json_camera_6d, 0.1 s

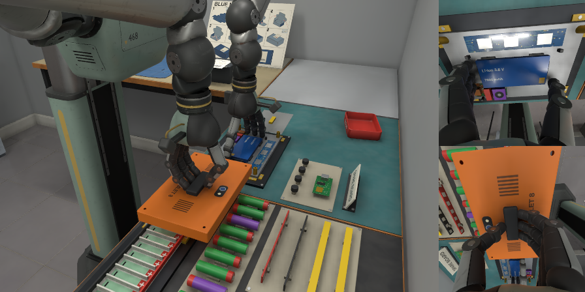R -39 62 637, 3 86 50, -91 -19 37, 18, tips 0 -19 145, 23 17 146, 0 18 146, -23 18 146. L 61 -12 882, 0 87 50, -54 42 -73, 126, tips 0 76 145, 23 -74 146, 0 -74 147, -23 -74 146. Base. Camera 467, -1 -86 -50
{"right": {"position": [-0.039, 0.062, 0.637], "rotation": [-0.411, 0.469, -0.782, -0.911, -0.187, 0.367], "gripper": 0.018, "thumb": [0.000, -0.019, 0.145], "index": [0.023, 0.017, 0.146], "middle": [0.000, 0.018, 0.146], "ring": [-0.023, 0.018, 0.146]}, "left": {"position": [0.061, -0.012, 0.882], "rotation": [0.840, 0.269, -0.471, -0.543, 0.421, -0.727], "gripper": 0.126, "thumb": [0.000, 0.076, 0.145], "index": [0.023, -0.074, 0.146], "middle": [0.000, -0.074, 0.147], "ring": [-0.023, -0.074, 0.146]}, "base": [0.000, 0.000, 0.000]}

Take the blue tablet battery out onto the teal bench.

{"right": {"position": [-0.038, 0.061, 0.637], "rotation": [-0.411, 0.468, -0.782, -0.911, -0.187, 0.367], "gripper": 0.003, "thumb": [0.000, 0.001, 0.137], "index": [0.023, 0.005, 0.141], "middle": [0.000, 0.006, 0.142], "ring": [-0.023, 0.006, 0.142]}, "left": {"position": [0.060, -0.008, 0.885], "rotation": [0.840, 0.268, -0.472, -0.543, 0.418, -0.728], "gripper": 0.126, "thumb": [0.000, 0.076, 0.145], "index": [0.023, -0.074, 0.147], "middle": [0.000, -0.074, 0.147], "ring": [-0.023, -0.074, 0.146]}, "base": [0.000, 0.000, 0.000]}
